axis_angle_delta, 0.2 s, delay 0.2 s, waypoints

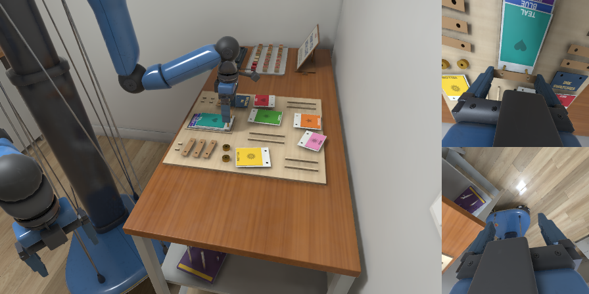R 474 -166 90, 0 0 -100, 0 -100 0, 94. L 291 452 70, 0 0 -100, -58 81 0, 89. Base. Camera 940 -117 626, -60 48 -64, 66 75 -5

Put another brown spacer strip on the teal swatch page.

right position: 0.0 0.0 0.0
left position: 0.0 0.1 -0.9; rotation: 0.02 0.01 1.00 0.5; gripper: 8.4
base: 0.0 0.0 0.0
